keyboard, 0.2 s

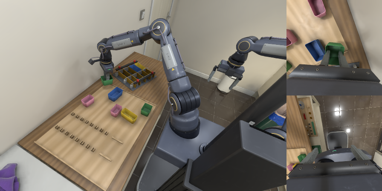R 498 411 580, 0 100 0, 90 0 -43, 110. L -160 575 711, 0 100 0, -51 0 86, 28. Base. Camera 695, 10 70 71, 99 -15 0

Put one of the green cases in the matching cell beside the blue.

L> d24 r6 w20 e8 z2
